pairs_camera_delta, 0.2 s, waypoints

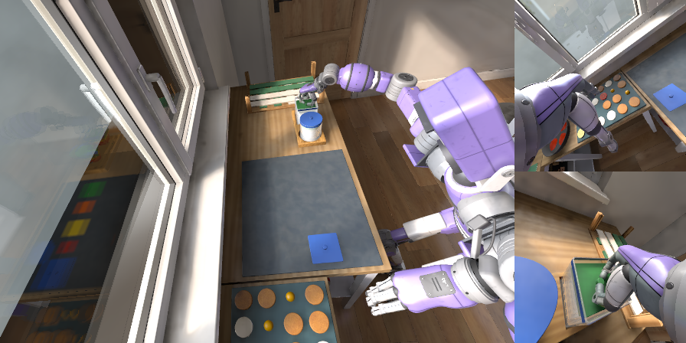R 254 -347 1286, 10 61 79, -78 -44 44, 4, tips 18 33 106, 18 60 108, 7 45 63, -10 44 56. L 290 246 498, 14 62 77, 99 -12 -8, 96, tips 15 12 123, 21 -106 124, 4 -106 125, -13 -107 122. Base. Camera 915, -13 -62 -77

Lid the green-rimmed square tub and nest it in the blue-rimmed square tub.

R: position x=+0 y=-1 z=-2 grip=+2 thumb thumb_x=+0 thumb_y=-2 thumb_z=+0 index index_x=+0 index_y=+2 index_z=-1 middle middle_x=+0 middle_y=+0 middle_z=+0 ring ring_x=+0 ring_y=+0 ring_z=+0 | L: position x=+0 y=+0 z=+0 | base forward=+0 left=+0 turn_left=+0.0
